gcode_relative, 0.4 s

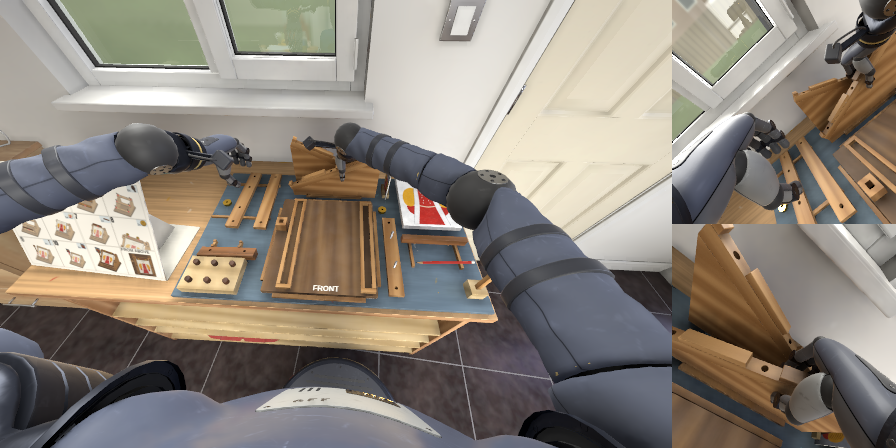R 714 48 886, 0 0 -100, 100 6 0, 12, tips 16 34 123, 21 61 125, 5 61 125, -13 61 122, -27 61 109. L 540 288 1017, 26 -3 -97, -96 12 -26, 46, tips 15 -16 124, 21 -77 125, 4 -77 125, -12 -77 122, -28 -80 109. Base. Head 6 52. Camera 125 8 1377, 61 6 -79, 11 -99 0

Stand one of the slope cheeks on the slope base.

T1 G91 G1 X-7.2 Y1.4 Z32.5 A1.0 B-0.3 C3.7 S0.2
T1 M100 (thumb) -1.2 -6.3 3.1
T1 M100 (index) 0.6 2.2 1.2
T1 M100 (middle) -0.1 1.2 0.2
T1 M100 (ring) -0.7 1.3 0.5
T2 G91 G1 X0.0 Y0.0 Z0.0 A0.0 B0.0 C0.0 S46.5
